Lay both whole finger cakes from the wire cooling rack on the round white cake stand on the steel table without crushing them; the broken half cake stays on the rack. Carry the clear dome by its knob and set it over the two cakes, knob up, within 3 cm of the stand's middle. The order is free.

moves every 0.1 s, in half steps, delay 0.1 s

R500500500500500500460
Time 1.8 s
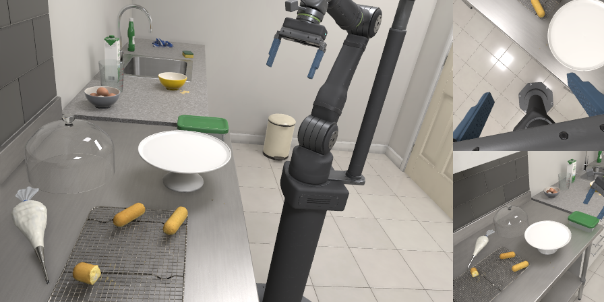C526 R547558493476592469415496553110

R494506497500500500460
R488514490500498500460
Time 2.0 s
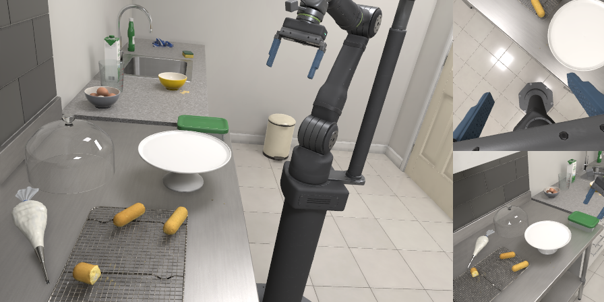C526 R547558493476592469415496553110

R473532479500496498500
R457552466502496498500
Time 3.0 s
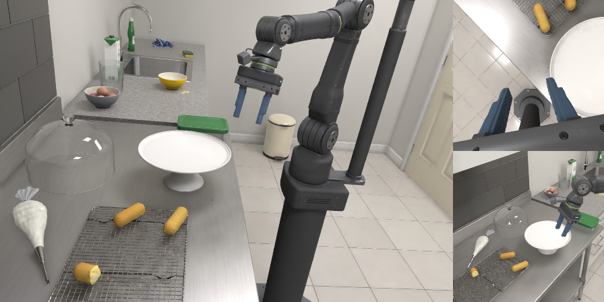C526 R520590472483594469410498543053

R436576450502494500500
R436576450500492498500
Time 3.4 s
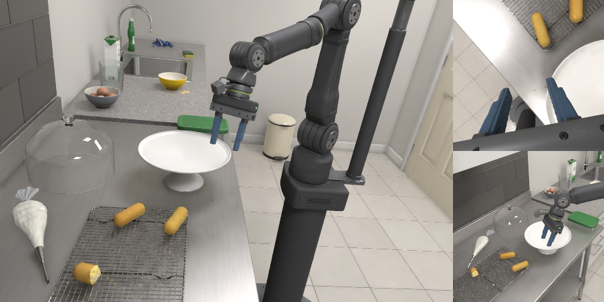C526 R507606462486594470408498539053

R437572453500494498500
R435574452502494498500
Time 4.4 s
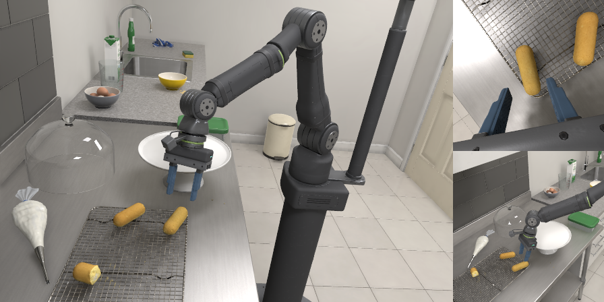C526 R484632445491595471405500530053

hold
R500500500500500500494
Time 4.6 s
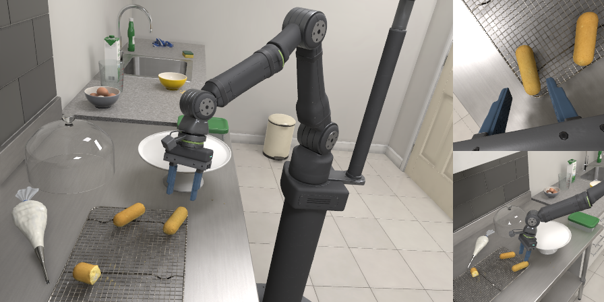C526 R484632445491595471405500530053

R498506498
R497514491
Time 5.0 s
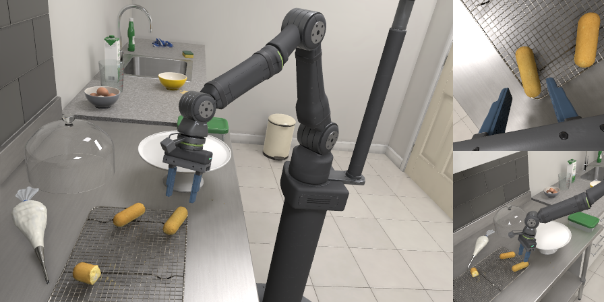C526 R484634443491595471405500530047

R490556476
R494554487
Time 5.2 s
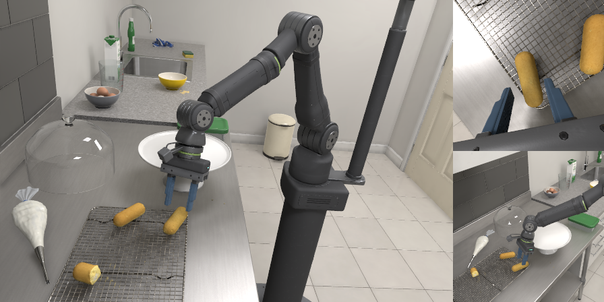C526 R483640441491595471405500531047

R499542494
R498528498
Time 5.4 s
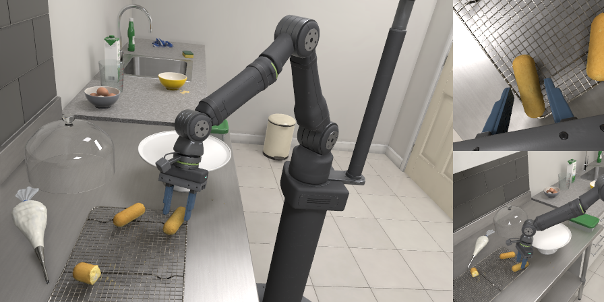C526 R483645439491595471405500531047

R500516500
hold
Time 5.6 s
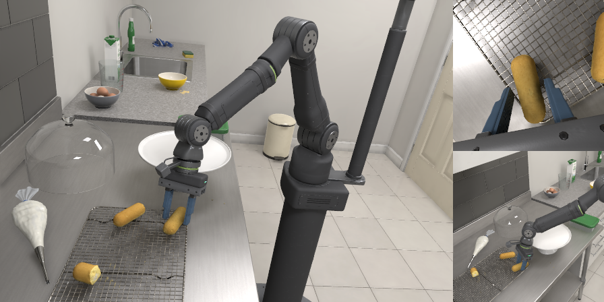C526 R483648439491595471405500531047

hold
R500498500500500500483
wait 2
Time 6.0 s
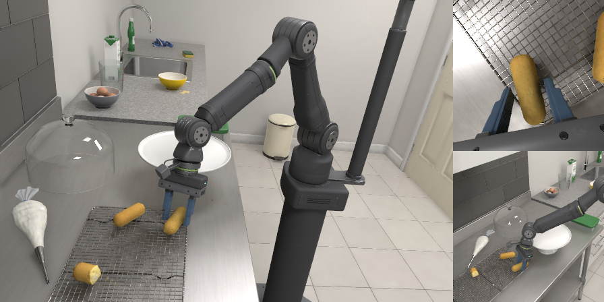C526 R483648439491595471405500531047

hold
hold
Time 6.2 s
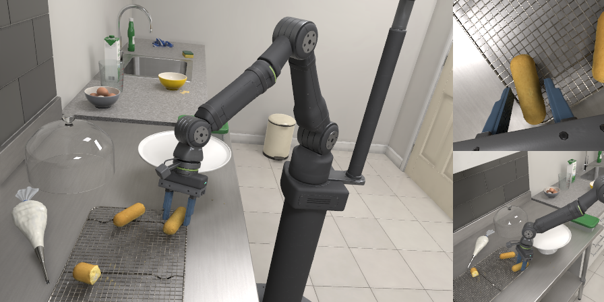C526 R483648439491595471405500531037

hold
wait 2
R500492500
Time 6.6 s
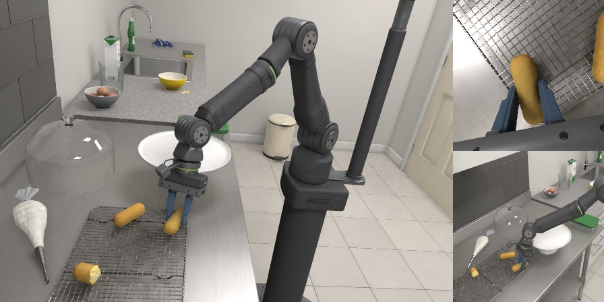C526 R483648439491595471405500531030

R500480500
R500464500
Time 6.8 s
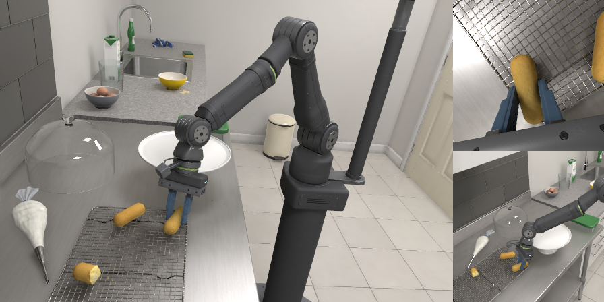C526 R483647439491595471405500531030

R500454500
R500460500
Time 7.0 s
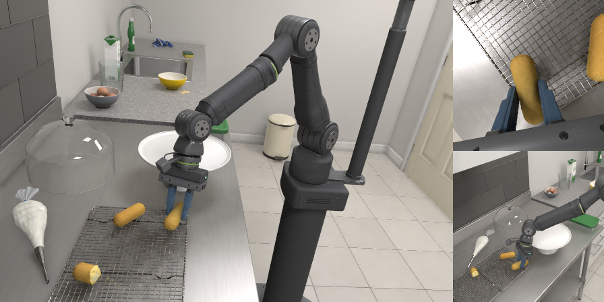C526 R483643439491595471405500531030

R500470500
hold
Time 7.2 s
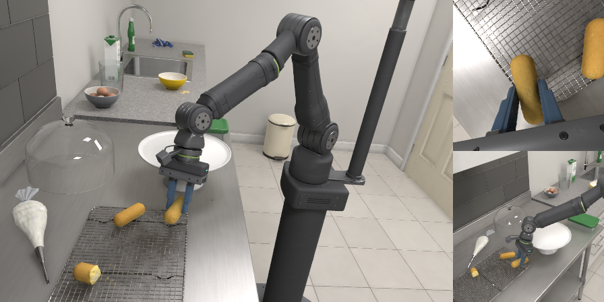C526 R483639439491595471405500531030

R500494500
hold
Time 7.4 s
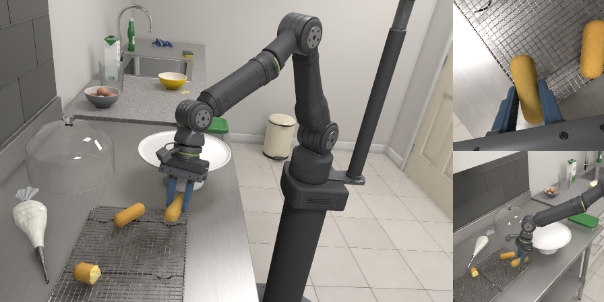C526 R483638439491595471405500531030

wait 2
R501488506
R502474513
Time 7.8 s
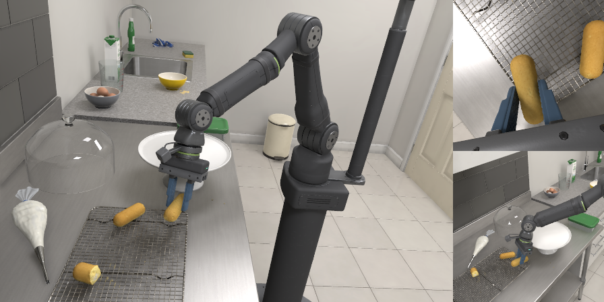C526 R483637439491595471405500531030

R503450527
R505434543500502500500
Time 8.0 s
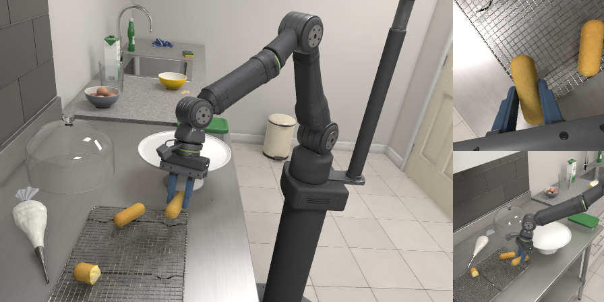C526 R483635441491595471405500531030

R509426564500504500500
R513432579502506500500
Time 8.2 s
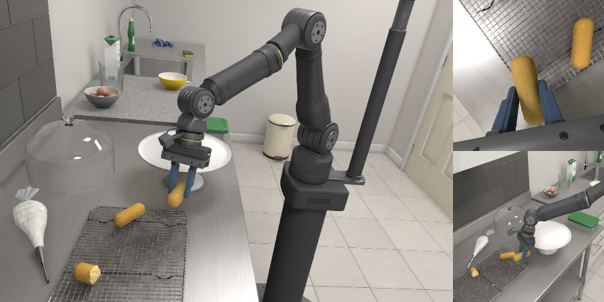C526 R483628445490595471405500532030

R513450590502506500500
R514466598502506498500
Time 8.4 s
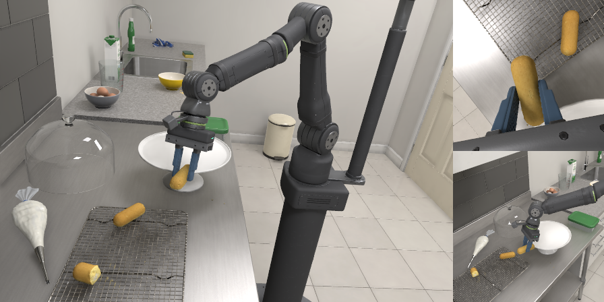C526 R484621453490595471406500533030

R514482606500506498500
R516492608502506498500
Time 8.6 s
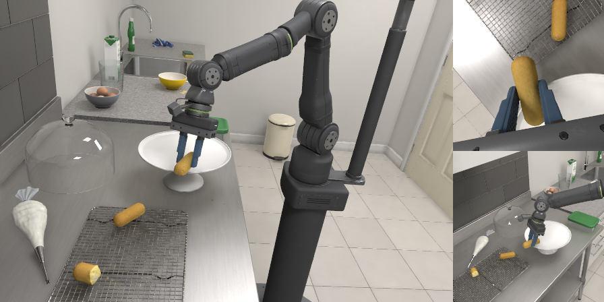C526 R486617463489595472406500535030

R516500608502504500500
R515506604502504500500
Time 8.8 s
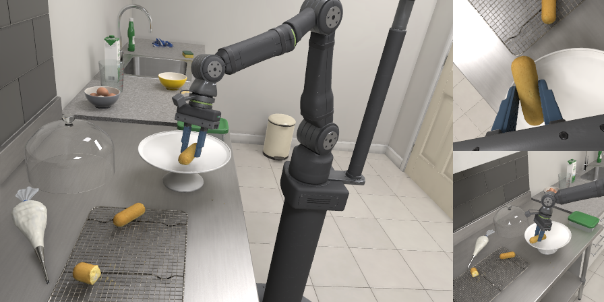C526 R487616474489595472407500538030

R513522590
R509536566
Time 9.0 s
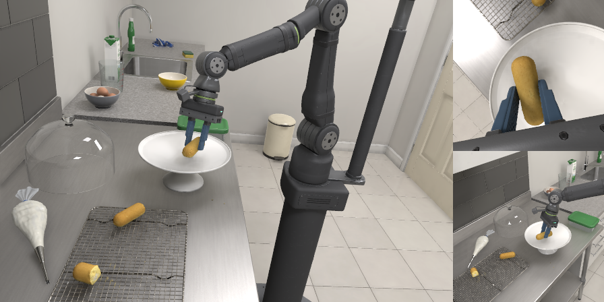C526 R489616486488595473408500539030

R505540541
R503534519
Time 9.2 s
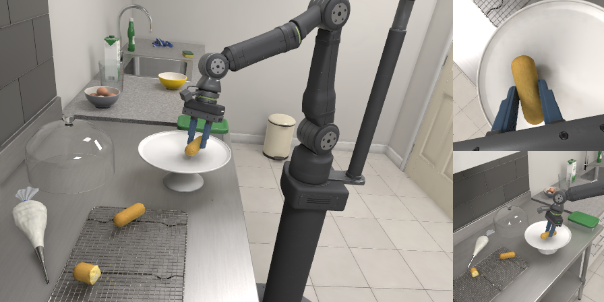C526 R490620493488596473408500539030

R501526506
R500514502500500500523
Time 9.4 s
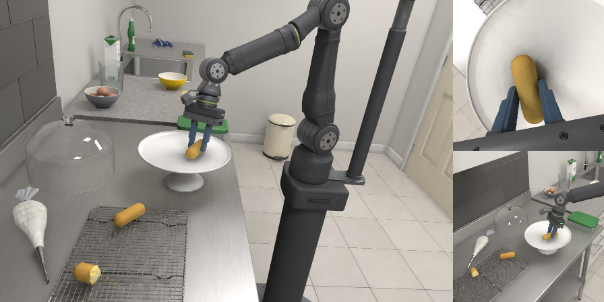C526 R490624495488596473408500539030

R500506500
hold
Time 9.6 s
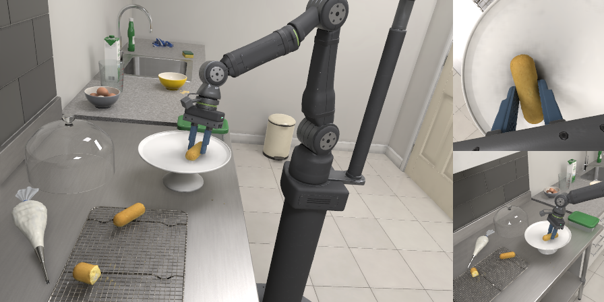C526 R490625496488596473408500539030

hold
hold
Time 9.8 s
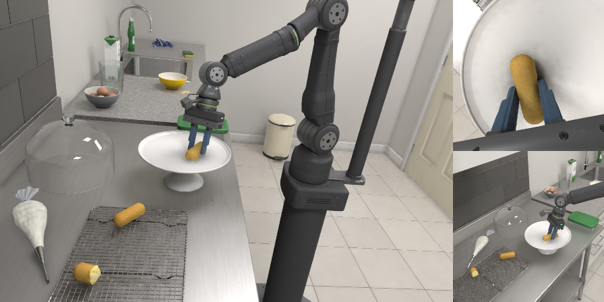C526 R490626496488596473408500539038

hold
hold
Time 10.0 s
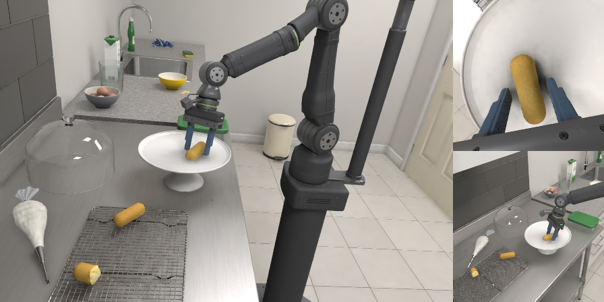C526 R490626496488596473408500539053

hold
R498488498
R497474495
R485456479500502500500
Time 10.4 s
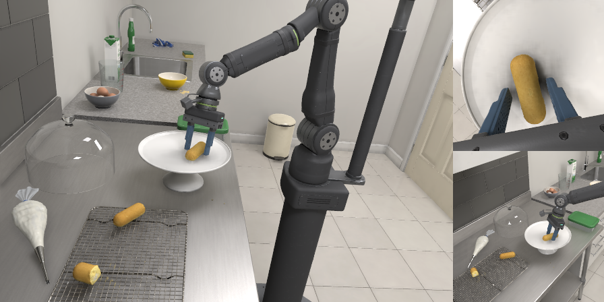C526 R490625495489596473408500539053

R471448458498504502500
R454456435495506503500
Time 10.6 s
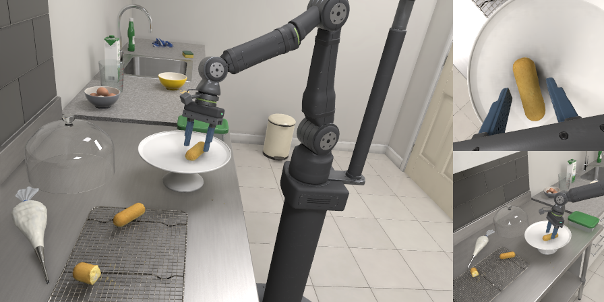C526 R489620494488596473408500540053

R445474419491508503500
R440494413489508504500
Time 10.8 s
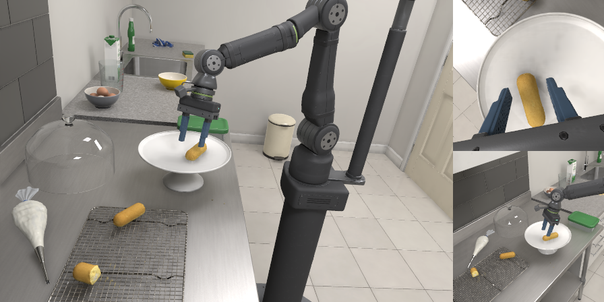C526 R485615487487595472409500542053

R438508412489510506500
R440522414489510506500
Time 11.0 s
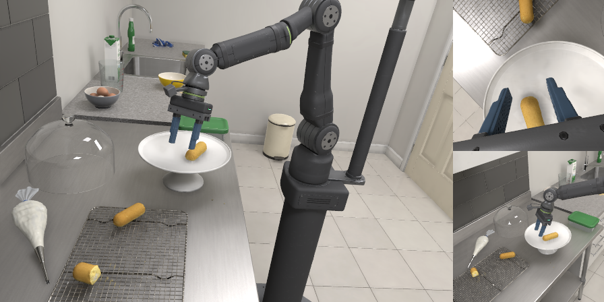C526 R478614478485594469410500544053

R442534415489512506500
R443542419489512506500
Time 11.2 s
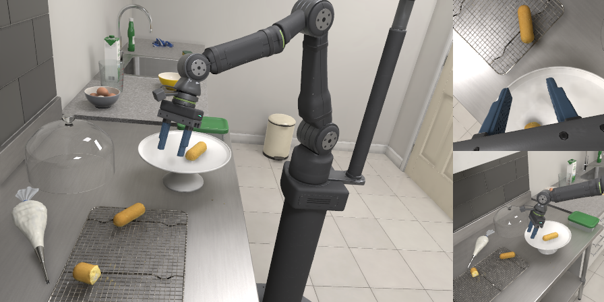C526 R472616469482592466412500548053

R445550419488510508500
R449552428491508507500
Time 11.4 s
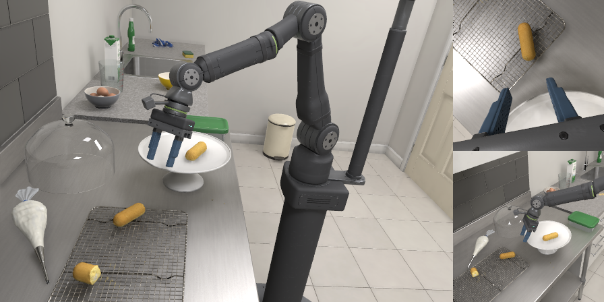C526 R466621460479591464414500551053

R458550438493506505500
R467540456495506503500
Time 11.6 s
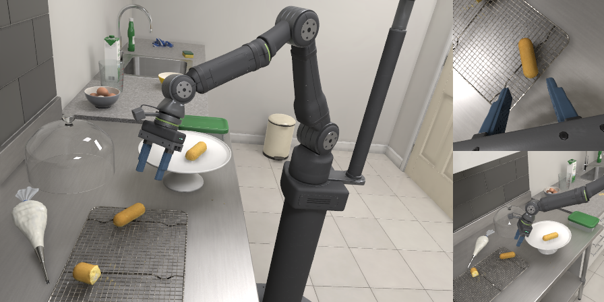C526 R461626452476589462416500554053

R480526474495504503500
R492512488
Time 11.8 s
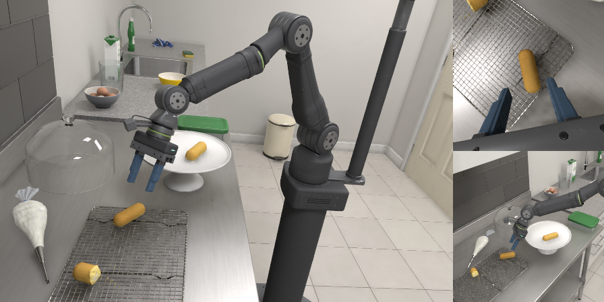C526 R457630447474588461417500556053

hold
R500500500
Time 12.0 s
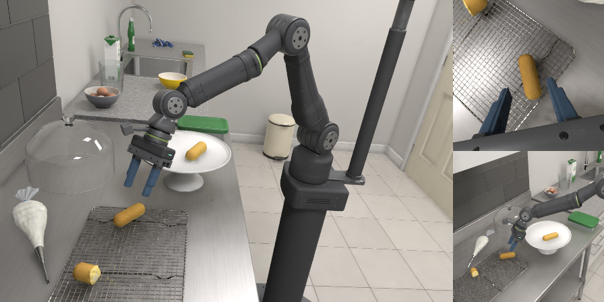C526 R456632446473587460417500556053

hold
R500502500500500500494
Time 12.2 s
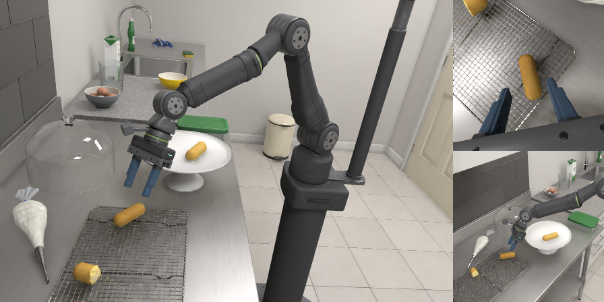C526 R456632446473587460417500556053

R497508495
R493520491
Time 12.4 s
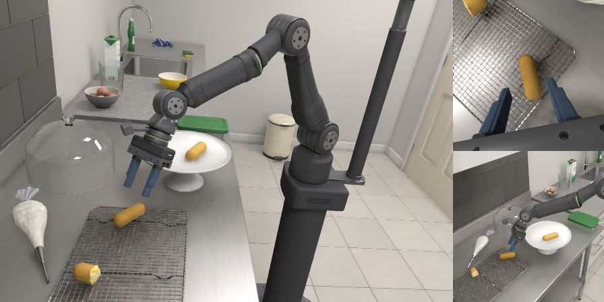C526 R456632446473587460417500556053

R489538482
R486552477
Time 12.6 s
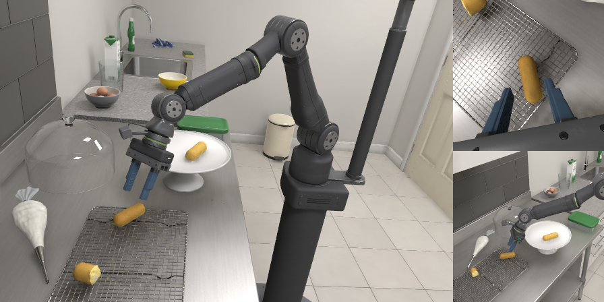C526 R455635444473587460417500556047

R487554483
R493546493
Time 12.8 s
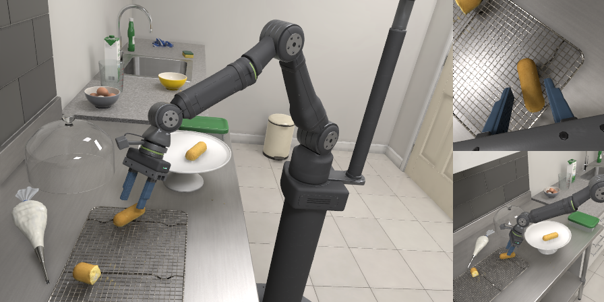C526 R454641442473588460417500556047

R498536498
R500524498
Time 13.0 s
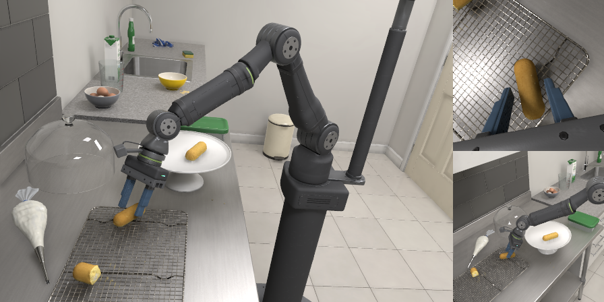C526 R453645441473587460417500556047

hold
R500502500
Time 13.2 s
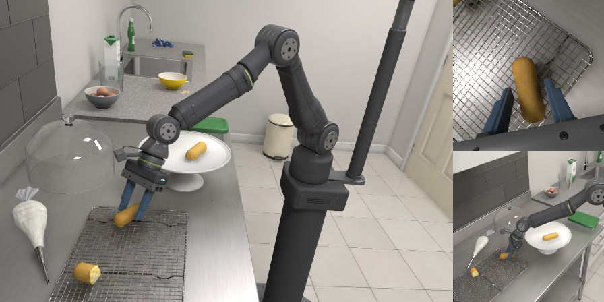C526 R453648441473587460417500556047

R500500500500500500483
R500500500
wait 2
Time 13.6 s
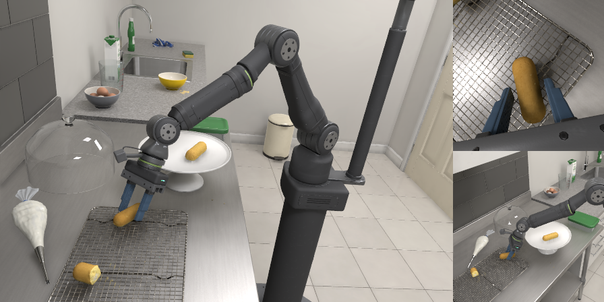C526 R453648441473587460417500556047

hold
hold
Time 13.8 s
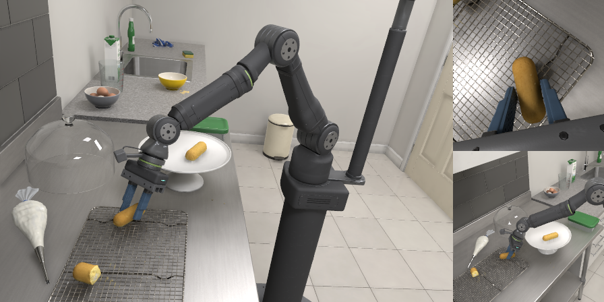C526 R453648441473587460417500556030

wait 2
R500490500
R500480500
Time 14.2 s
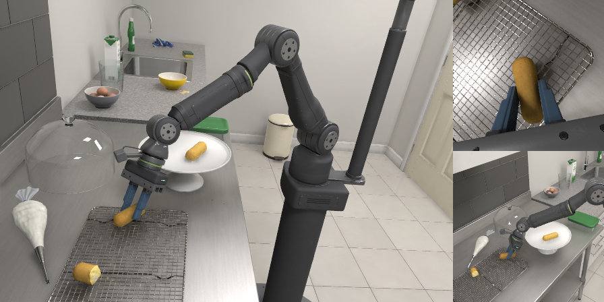C526 R453648441473587460417500556030

R500464500
R500454500
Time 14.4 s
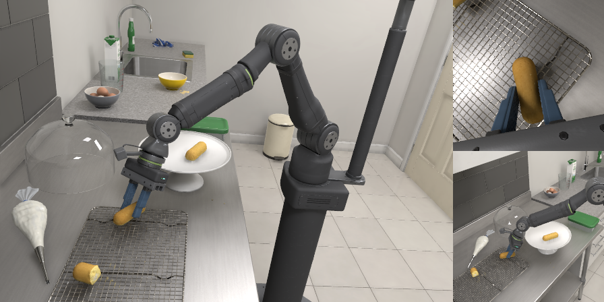C526 R453646441473587460417500556030

R500458500
R500472500
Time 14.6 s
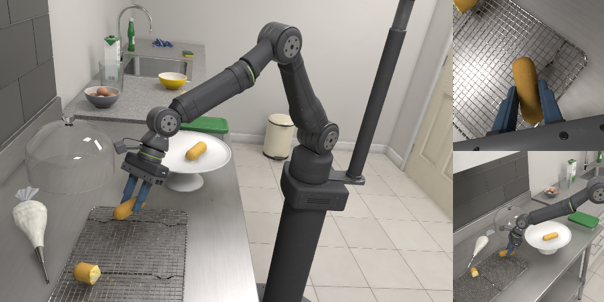C526 R453641441473587460417500556030

R500486500
hold
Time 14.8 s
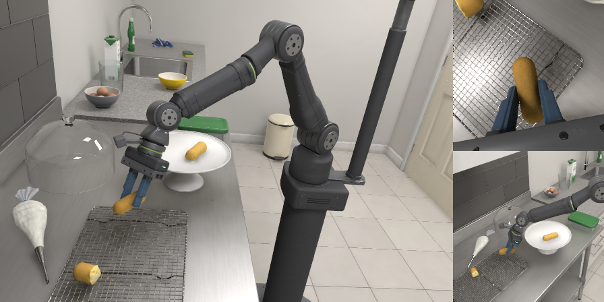C526 R453638441473587460417500556030

hold
R501490506
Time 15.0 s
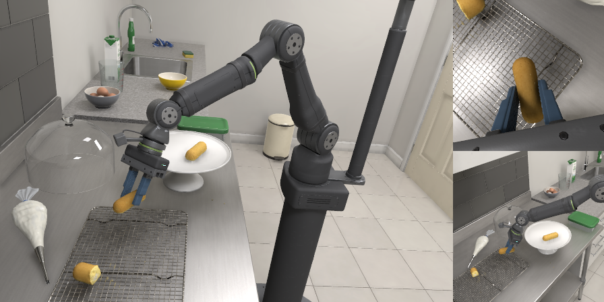C526 R453637441473587460417500556030

R504476513
R509454528500498500500
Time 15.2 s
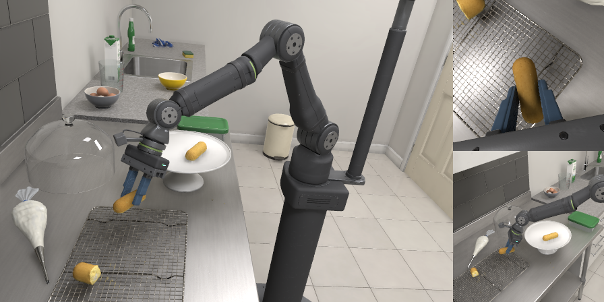C526 R453636441473587460417500556030

R513438541500496500500
R520428560500494500500
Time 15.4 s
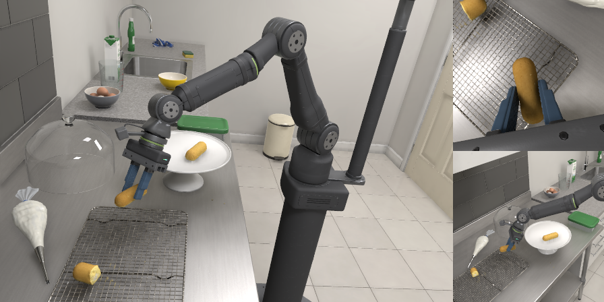C526 R454632444473587460417500556030

R525436569502492498500
R526448582502490498500
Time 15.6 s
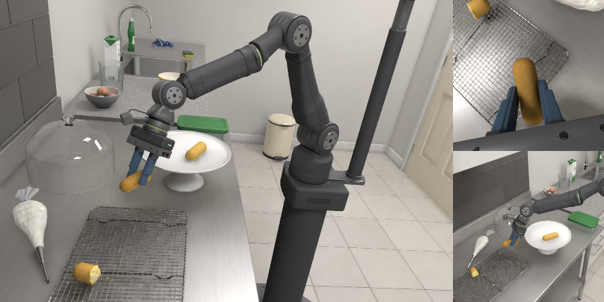C526 R456625450474587459416500554030

R529462588500490500500
R532478595500490500500
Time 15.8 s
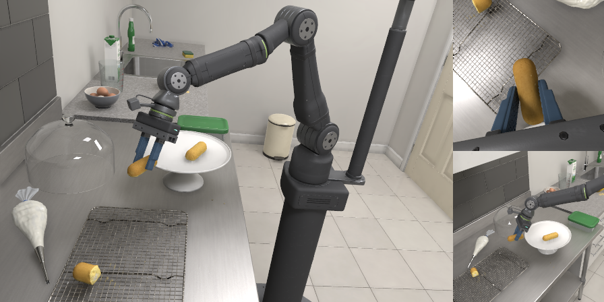C526 R459619458476588459414500551030

R534490597502490498500
R533496601502490498500
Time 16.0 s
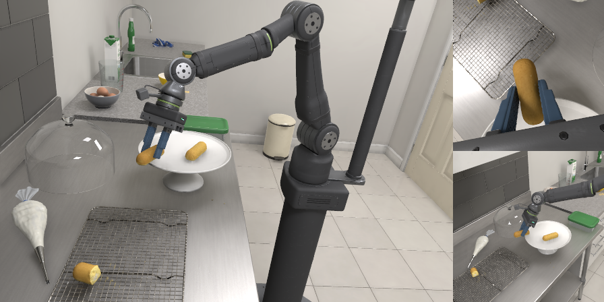C526 R462616468477587457412500548030

R532500599502490498500
R534504599502492498500
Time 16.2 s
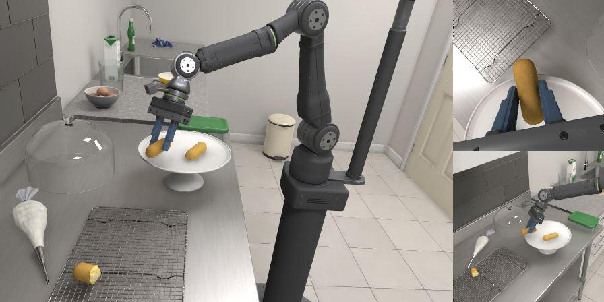C526 R465616478479588457411500545030

R531510593502492500500
R527522580
